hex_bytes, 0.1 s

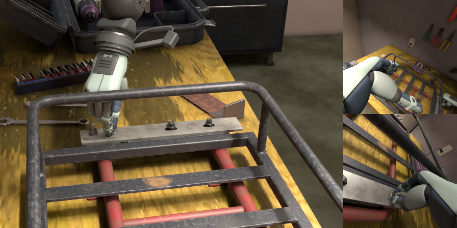R -85 484 788, 1 100 -5, -29 -4 -96, 0, tips 11 32 103, 13 52 105, 6 38 53, -9 36 47. L 242 119 583, -71 53 46, 44 -17 88, 81, tips 13 10 103, 18 -89 104, 3 -89 105, -11 -90 102. Camera 1470, 1 50 86, 100 -2 0

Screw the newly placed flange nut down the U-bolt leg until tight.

8008008008057F78A4FFF800800800800800800800800800800800800800800800800800800000800800800800800800800800800800800800
